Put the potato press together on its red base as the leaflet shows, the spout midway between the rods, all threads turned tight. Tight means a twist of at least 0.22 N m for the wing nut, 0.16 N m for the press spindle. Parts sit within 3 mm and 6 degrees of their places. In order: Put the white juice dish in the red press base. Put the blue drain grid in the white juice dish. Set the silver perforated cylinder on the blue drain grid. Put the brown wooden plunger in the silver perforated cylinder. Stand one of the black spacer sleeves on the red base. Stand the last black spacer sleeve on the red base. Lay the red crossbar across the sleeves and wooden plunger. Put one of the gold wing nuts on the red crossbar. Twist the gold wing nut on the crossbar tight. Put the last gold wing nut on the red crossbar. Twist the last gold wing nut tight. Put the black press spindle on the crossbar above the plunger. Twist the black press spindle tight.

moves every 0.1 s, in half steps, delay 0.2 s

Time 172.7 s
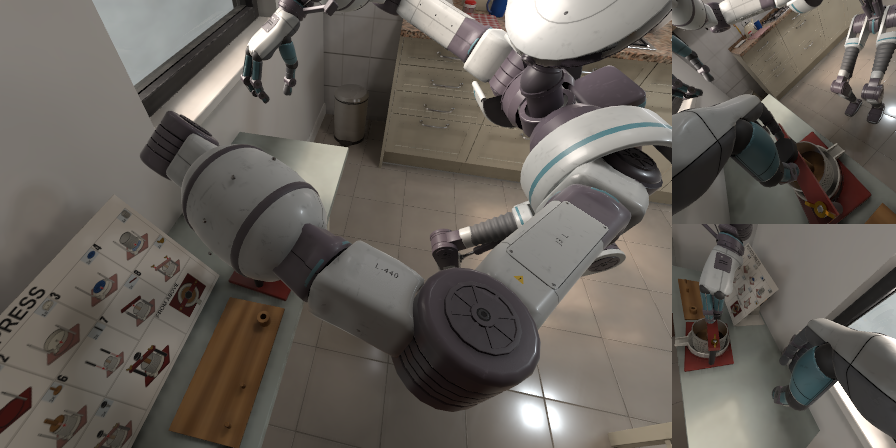C551 R463602434501600499413500450042t521527653i530589654m506589654e544573543 L461631364500600501450501413036t525480653i521401654m509445583e530585275

L500474500t498500500i500502500m500500506
L501452499e500486503
L507430490m500500502e504480496
L514422477t500502500i500498500
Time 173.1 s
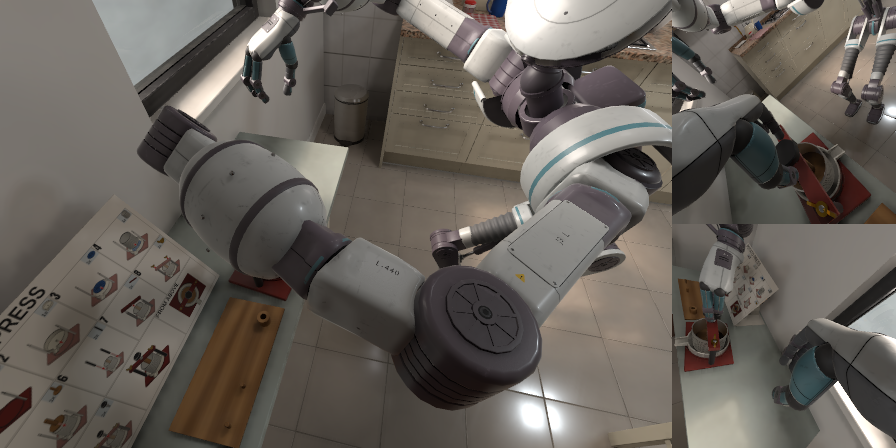C551 R463602434501600499413500450042t521527653i530589654m506589654e544573543 L461626364500600501450501413037t522482653i521403654m509446592e530583276

L528428455t500506500i500494500
L541442433t500509500i500491500
L548454418t500511500i500489500
L549464416t500511500i500490500
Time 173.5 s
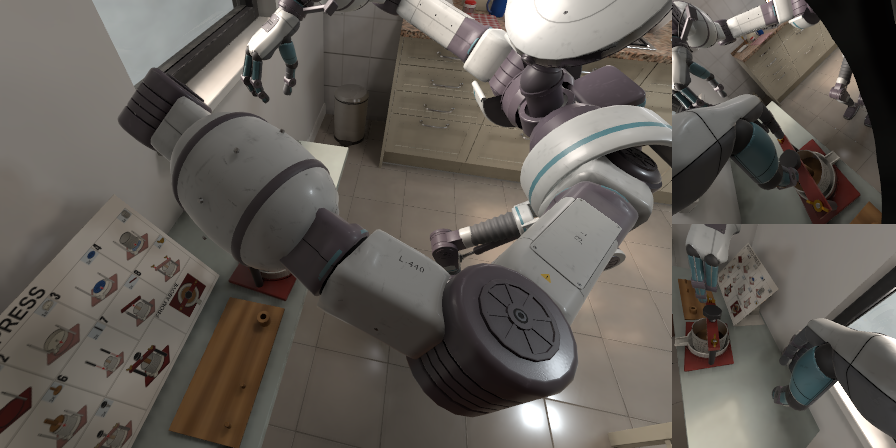C551 R463602435501600499413500450042t521527653i530589654m506589654e544573543 L467611355500600501450501413044t522486653i521397654m509446592e536578270

L544474430i500493500
L534478446e539504466
L522484460e524506479
L515490470
